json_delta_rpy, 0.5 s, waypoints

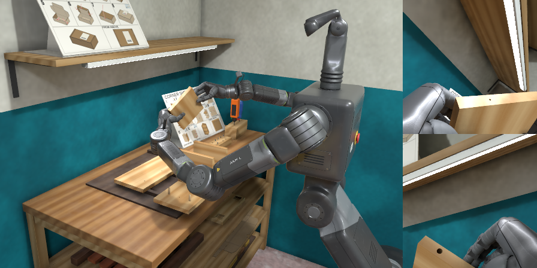R 560 -133 336, 37 83 -41, 90 -22 37, 16, tips 14 28 124, 17 59 125, 5 58 125, -12 56 120, -26 56 109. L 591 -58 280, -23 -97 5, -93 21 -30, 11, tips 16 -33 124, 21 -60 125, 4 -59 126, -13 -59 121, -28 -56 109. Base. Camera -175 1117 689, 46 -82 -34, -87 -50 3

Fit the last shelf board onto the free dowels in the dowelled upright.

{"right": {"position": {"x": -8.8, "y": -20.6, "z": 9.9}, "rotation": {"roll": -1.0, "pitch": 0.1, "yaw": 0.2}, "grip": 0.36, "thumb": {"thumb_x": 0.0, "thumb_y": -5.8, "thumb_z": 0.0}, "index": {"index_x": 3.5, "index_y": 12.3, "index_z": 0.0}, "middle": {"middle_x": 0.0, "middle_y": 13.5, "middle_z": 0.0}, "ring": {"ring_x": -1.0, "ring_y": 16.0, "ring_z": 1.3}, "little": {"little_x": -1.2, "little_y": 17.9, "little_z": 0.6}}, "left": {"position": {"x": 3.3, "y": 19.1, "z": -0.1}, "rotation": {"roll": 1.5, "pitch": -2.1, "yaw": -0.5}, "grip": 0.00, "thumb": {"thumb_x": 1.0, "thumb_y": -18.1, "thumb_z": -6.1}, "index": {"index_x": -0.6, "index_y": 10.1, "index_z": -3.4}, "middle": {"middle_x": 0.7, "middle_y": 6.9, "middle_z": -3.0}, "ring": {"ring_x": 0.1, "ring_y": 0.2, "ring_z": 0.3}, "little": {"little_x": 0.3, "little_y": 0.2, "little_z": 0.2}}, "base": {"forward": 0.0, "left": 0.1, "turn_left": 0.0}}
